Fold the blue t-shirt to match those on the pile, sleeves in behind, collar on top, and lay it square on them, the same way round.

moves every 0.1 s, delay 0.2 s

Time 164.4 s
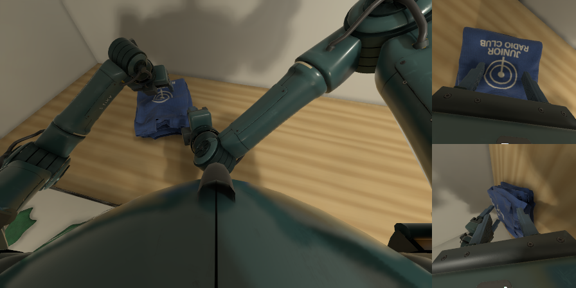C554 R480588335471541587508591459050e553524314 L448591376498582557599492514075e405577293 E500554

R480507497502500500500 L497499511
R481507497502500501500 L498499512
R482507498502500501496 L498499513
R483507499502500500500 L498499512
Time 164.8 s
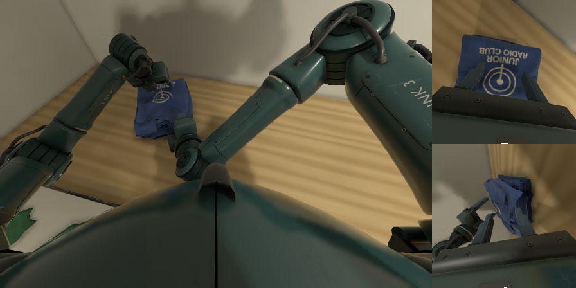C554 R473591333472539588507592462044e546527314 L448591380498582557599493514075e406576294 E500554

R483506499502500500500 L498499510
R484506499 L498500508
R485506500502499500495 L498500506
R486506501e485503496 L499501504
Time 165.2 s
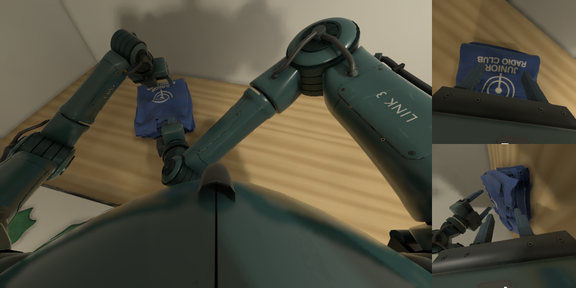C554 R465593333471536589507593464040e539532313 L447590385498582557599492514075e408574296 E500554

R487505502501500501500 L500501503
R488504504501500501500 L500502502
R490505506 L500504502
R492504510 L499504502
